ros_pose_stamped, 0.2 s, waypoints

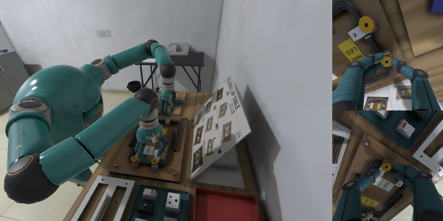R 503 -198 95, 0 0 -100, -81 -59 0, 32, tips 0 -25 145, 12 24 147, -12 24 147. L 506 125 68, 0 1 -100, 49 87 0, 15, tips 0 16 145, 12 -17 147, -12 -15 146. Base. Camera 647 -591 563, -18 82 -55, 98 19 -4
right_pose: {position: {x: 0.5031, y: -0.1980, z: 0.0950}, orientation: {x: -0.891, y: 0.454, z: 0.002, w: 0.002}}
right_gripper: {position: 0.0318}
right_thumb: {thumb_x: 0.0000, thumb_y: -0.0250, thumb_z: 0.1450}
right_index: {index_x: 0.0115, index_y: 0.0239, index_z: 0.1467}
right_middle: {middle_x: -0.0115, middle_y: 0.0239, middle_z: 0.1467}
left_pose: {position: {x: 0.5056, y: 0.1248, z: 0.0683}, orientation: {x: -0.251, y: -0.968, z: -0.002, w: 0.003}}
left_gripper: {position: 0.0151}
left_thumb: {thumb_x: 0.0000, thumb_y: 0.0163, thumb_z: 0.1450}
left_index: {index_x: 0.0115, index_y: -0.0168, index_z: 0.1466}
left_middle: {middle_x: -0.0115, middle_y: -0.0149, middle_z: 0.1463}
base: {forward: 0.0000, left: 0.0000, turn_left: 0.000}

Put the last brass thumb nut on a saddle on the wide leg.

right_gripper: {position: 0.0321}
right_thumb: {thumb_x: 0.0000, thumb_y: -0.0251, thumb_z: 0.1450}
right_index: {index_x: 0.0115, index_y: 0.0240, index_z: 0.1466}
right_middle: {middle_x: -0.0115, middle_y: 0.0245, middle_z: 0.1466}
left_pose: {position: {x: 0.5051, y: 0.1245, z: 0.0632}, orientation: {x: -0.251, y: -0.968, z: -0.002, w: 0.003}}
left_gripper: {position: 0.0000}
left_thumb: {thumb_x: 0.0000, thumb_y: -0.0055, thumb_z: 0.1350}
left_index: {index_x: 0.0115, index_y: 0.0022, index_z: 0.1386}
left_middle: {middle_x: -0.0115, middle_y: 0.0019, middle_z: 0.1393}
base: {forward: 0.0001, left: 0.0002, turn_left: 0.000}
